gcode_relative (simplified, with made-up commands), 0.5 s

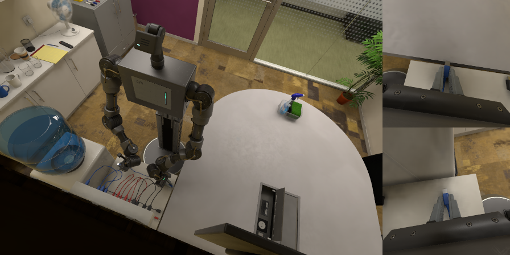R 388 -185 773, 6 -61 -79, -100 -10 0, 13. L 398 214 774, 4 61 -79, 100 -7 0, 13. Base. Camera 702 331 2128, -52 -8 -85, -33 94 11

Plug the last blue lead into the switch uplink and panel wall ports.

T1 G91 G1 X-8.3 Y12.4 Z52.8 A5.7 B-0.4 C14.5 S0.0
T2 G91 G1 X-10.9 Y-11.9 Z52.7 A-4.8 B-0.7 C-14.2 S0.0
